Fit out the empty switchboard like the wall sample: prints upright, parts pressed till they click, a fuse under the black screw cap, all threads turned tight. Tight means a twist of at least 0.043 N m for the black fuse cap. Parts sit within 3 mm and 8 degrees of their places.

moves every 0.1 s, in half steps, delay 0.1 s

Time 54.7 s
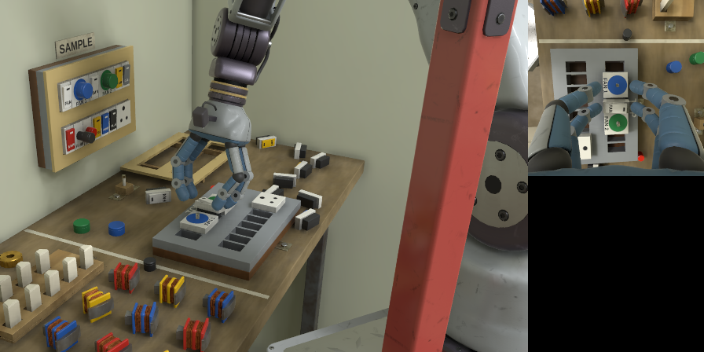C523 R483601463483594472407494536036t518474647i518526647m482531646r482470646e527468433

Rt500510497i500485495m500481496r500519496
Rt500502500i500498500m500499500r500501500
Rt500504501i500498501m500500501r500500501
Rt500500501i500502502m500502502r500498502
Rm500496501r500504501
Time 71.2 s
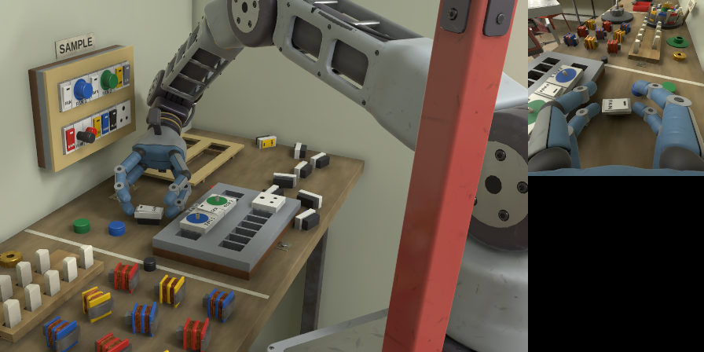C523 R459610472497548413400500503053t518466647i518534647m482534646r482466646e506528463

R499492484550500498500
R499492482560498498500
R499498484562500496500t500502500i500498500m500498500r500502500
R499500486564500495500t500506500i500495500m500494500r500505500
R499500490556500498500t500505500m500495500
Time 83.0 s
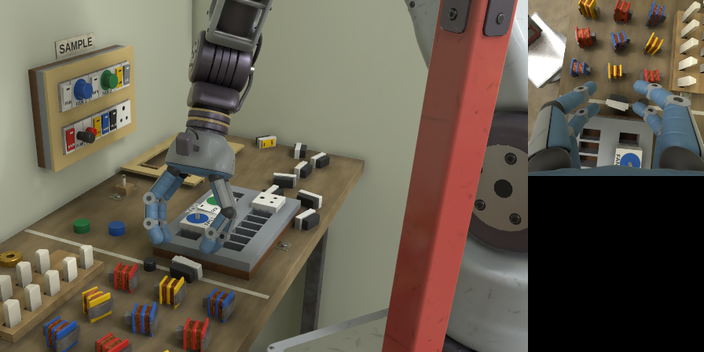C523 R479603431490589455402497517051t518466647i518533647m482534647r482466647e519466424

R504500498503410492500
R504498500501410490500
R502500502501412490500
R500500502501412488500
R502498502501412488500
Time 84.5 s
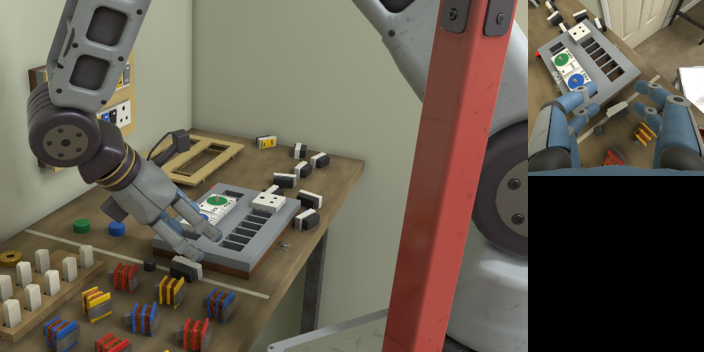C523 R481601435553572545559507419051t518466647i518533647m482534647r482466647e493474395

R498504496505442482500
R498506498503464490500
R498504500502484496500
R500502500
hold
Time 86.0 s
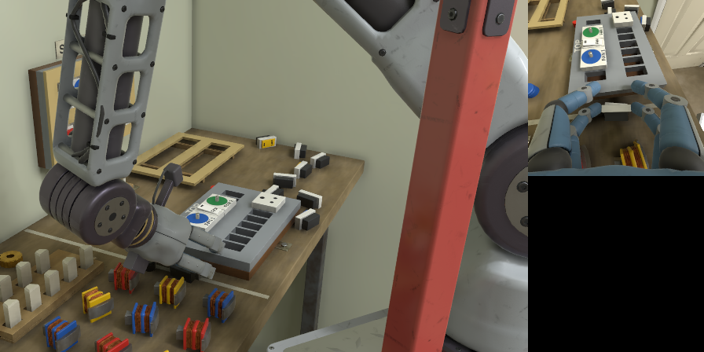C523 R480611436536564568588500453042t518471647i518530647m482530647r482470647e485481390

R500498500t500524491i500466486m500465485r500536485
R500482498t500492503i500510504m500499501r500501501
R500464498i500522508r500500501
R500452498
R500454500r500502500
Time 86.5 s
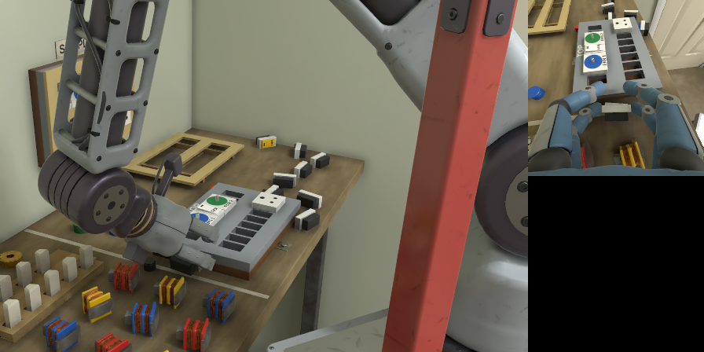C523 R480606436536564568588500453030t518475646i518522646m482529647r482471647e488478389

R500470500m500497500r500503500
hold
Rm500496499r500504499
hold
R498500502m500495499r500504499
R491494517498504500500
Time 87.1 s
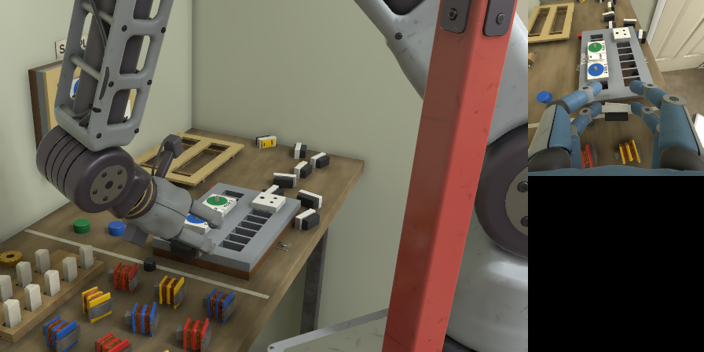C523 R480601436536564568588500453038t518473647i518527646m482529647r482471647e492473388

R481490537498510502500m500495499r500505499
R467488565498518504500
R456490585498522504500m500494499
R451494598496526504500r500506499
R449500600496526504500r500506498
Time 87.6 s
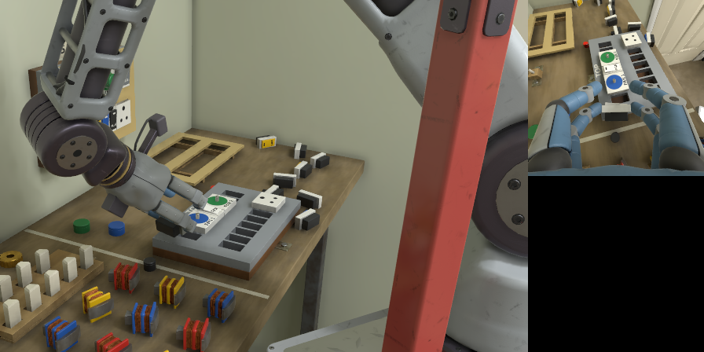C523 R472599450544566561581501441038t518473647i518527646m482529647r482471647e492476397

R449508600494526506500m500494498
R451516598494524506500r500506498
R458528587494520506500m500493498r500507498
R465538571494516506500r500507499
R477544544496510504500
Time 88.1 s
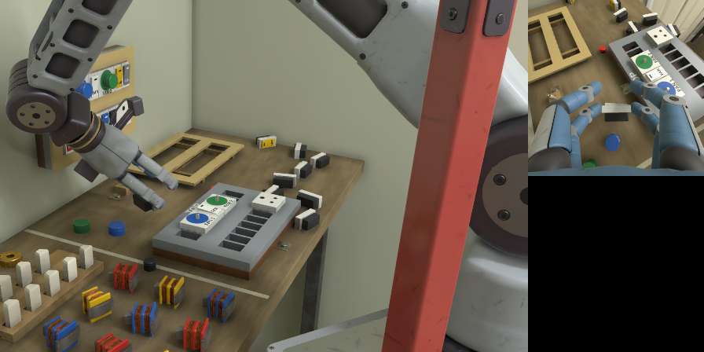C523 R460603474552572546566500425038t518473647i518527646m482528647r482471646e487489415

R489546521m500493499
R496536504m500492499r500508499
R500520502t500498500i500502501m500494499r500506499
R500508500t500494500i500506500m500498499r500502499
Rt500491500i500509500m500503499r500497499
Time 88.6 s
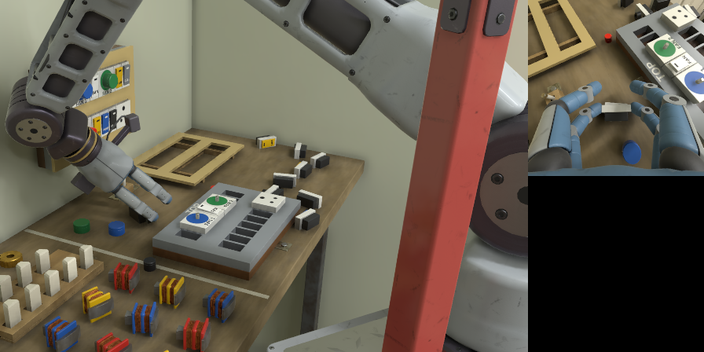C523 R458612478553573544564500423040t518472647i518528647m482528647r482471647e483498420

Rt500490500i500511500m500508499r500492499
Rt500493500m500510500r500491500
Rr500492500
R500500500
hold
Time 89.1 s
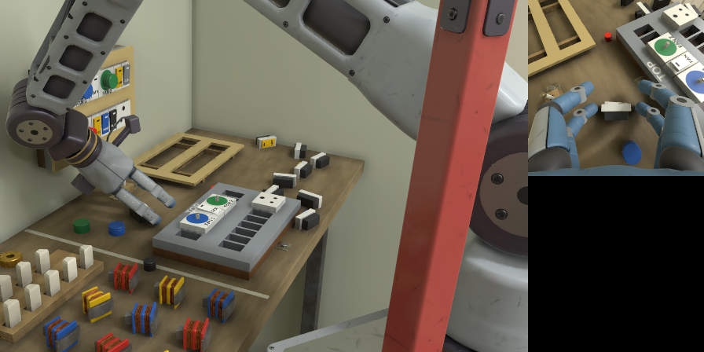C523 R458612478553573544564500423062t518461647i518539647m482538646r482462646e483498420

R500500500500502500500
Rr500499501
hold
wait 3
R500492500
R502480500
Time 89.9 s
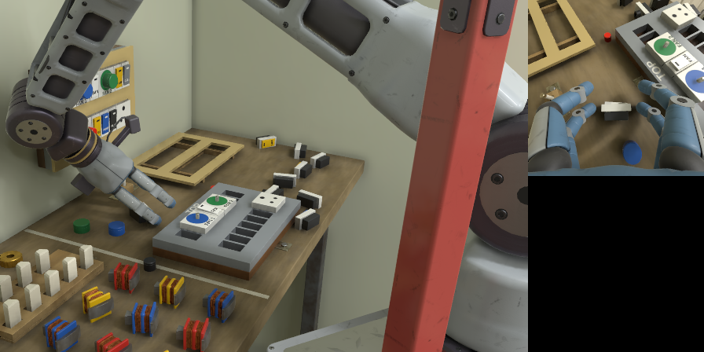C523 R458612478553573544563500422063t518461647i518540647m482539646r482460647e483499420

R512460501498500502500
R524442502492500505500t500502500i500498500m500498501r500502500
R548430505481502513500t500505500i500495500m500495501r500505500
R565434507470502524500t500505500m500495500
R557454510461504537500t500504499i500494499m500494499r500506499
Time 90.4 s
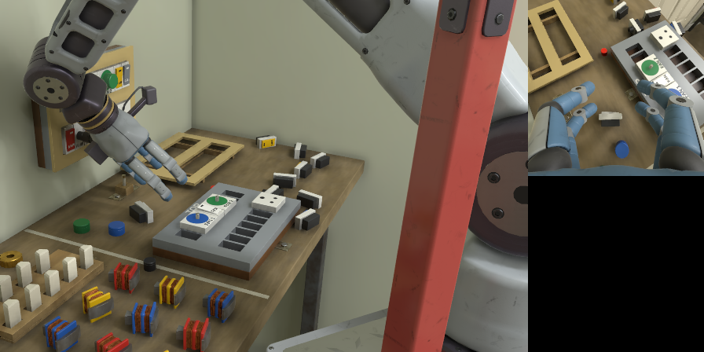C523 R463601478550578539563498422059t518462647i518538647m482538647r482462647e491487420

R527482508459502545500t500516497i500478495m500478495r500522495
R484516507467502546500t500502500i500497500m500497500r500503500
R454540505479502544500t500496501i500505501m500505501r500496501
R448548502488502529500r500490502
R464538501495502516500
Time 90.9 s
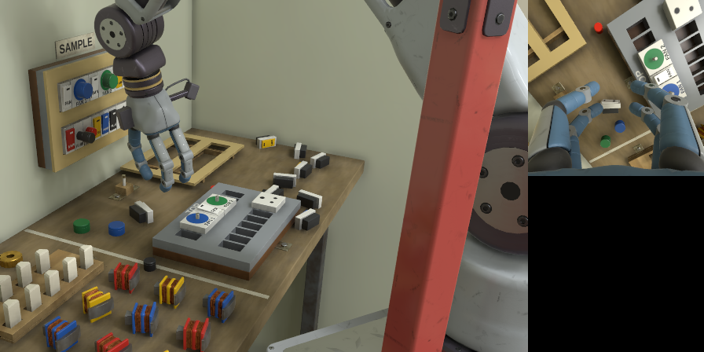C523 R463601479515598510563498422047t518468647i518531646m482530646r482469646e507476427

R480522499t500499500
hold
hold
hold
R500518500
R500536500500498500500
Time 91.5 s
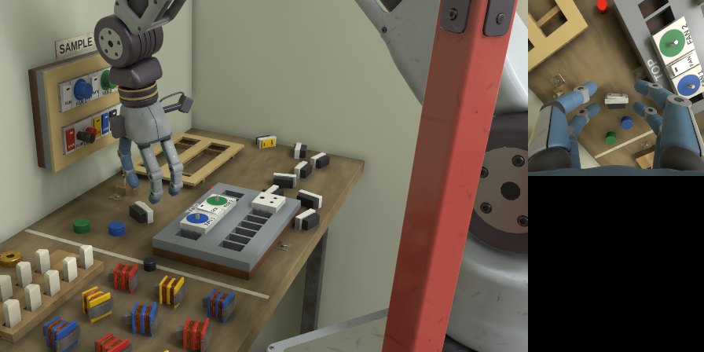C523 R460605479511599509562500422052t518466647i518534646m482533647r482466647e505479429

R500544500
R500536500t500502500i500498500m500498500r500502500
R500528500t500505500i500495500m500495500r500505500
R500518500t500505500
Rt500505499i500493499m500493499r500507499
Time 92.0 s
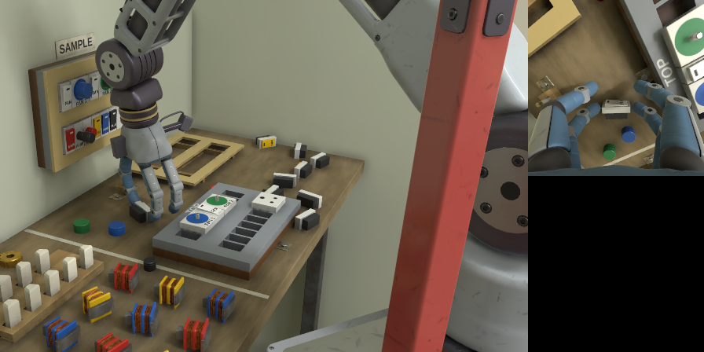C523 R460614479511599509563500422048t518468647i518532647m482532647r482468647e502483431

Rt500515496i500478494m500478494r500522494
Rt500501500i500499500m500499500r500501500
Rt500496501
R500498500
R500484500i500505501
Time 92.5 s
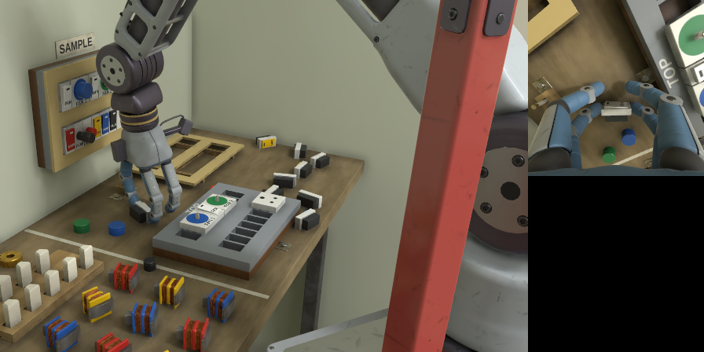C523 R460615479511599509563500422033t518474646i518524646m482529647r482471647e502484432

R502464500
R512442499499498492500r500502500
R528428498501496482500
R544430495506494466500
R552440494512492449500m500498500
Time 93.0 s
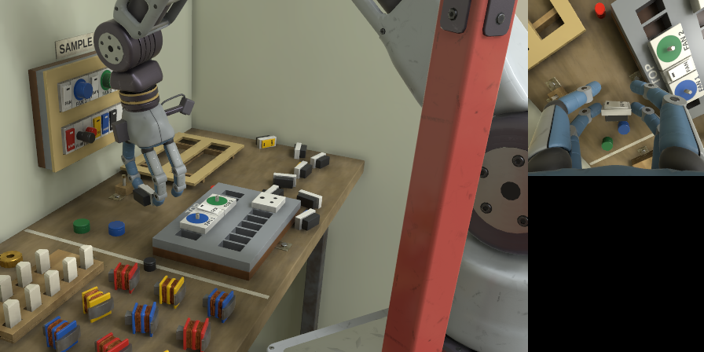C523 R463604479516598509564497423040t518471646i518528646m482529647r482470647e505478428

R539462491522492440500r500503499
R523478488530490440500
R505494486540488443500
R493504482546486449500
R478518479553484456500m500497499
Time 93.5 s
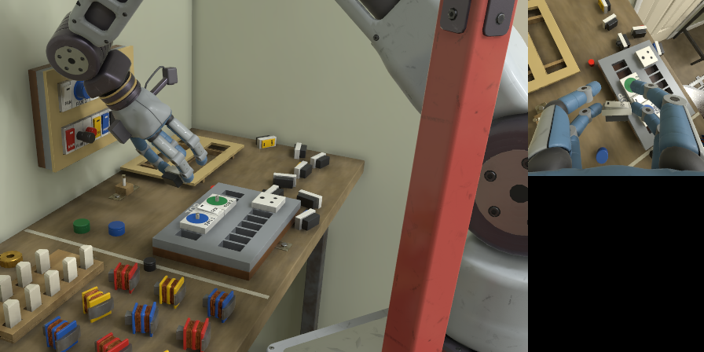C523 R472594478557576532565483426041t518471646i518528646m482530647r482471647e495482421

R467532480556482464500
R451550481554480472500
R445560482547480479500m500497499r500503500
R459554487531486488500
R482536495514494495500
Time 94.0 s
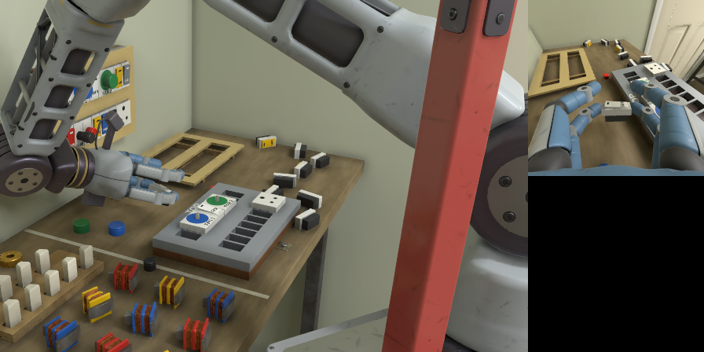C523 R463602474565534568573497431041t518471646i518528646m482529647r482471647e475505411

R496518500504498498500
Rm500496500
Rr500504499
hold
R500500500
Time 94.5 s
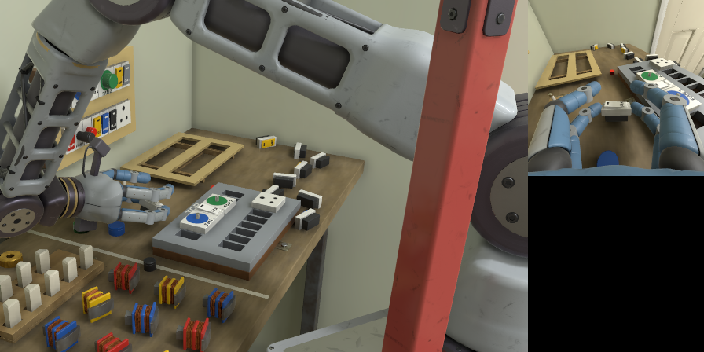C523 R460607473564527572575500434041t518471646i518528646m482529647r482471647e471512410

R500502500
R498508500
R498516500
R498516498r500504499
R496510496t500498500i500502500m500498499r500502499
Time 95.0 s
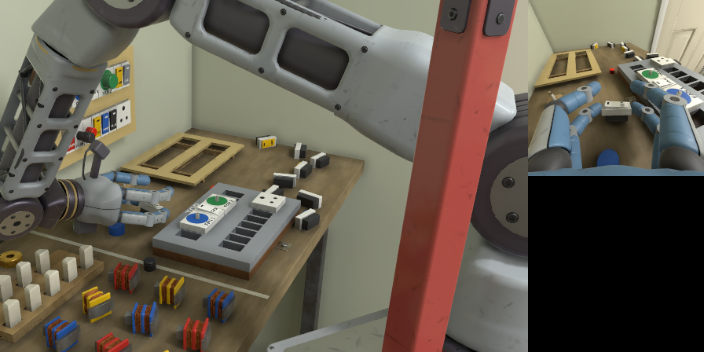C523 R460608473564527572575500434041t518471646i518528646m482529647r482471647e471514410

R494506494t500495500i500506500m500502499r500498499
R491504493t500494500m500503499r500496499
Rt500496500m500504499r500495500
Rm500503500
hold
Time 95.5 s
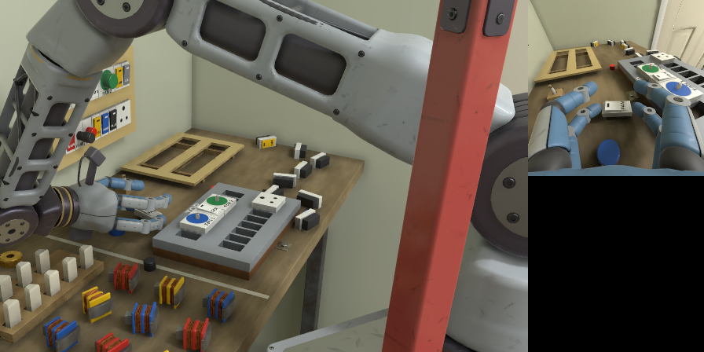C523 R458610472564527572575500434051t518466646i518533646m482532646r482468646e470516409

R502500500498500504500m500501501
R504498504483500517500
R507494508464500533500
R509490511455500541500
R509492509453500543500
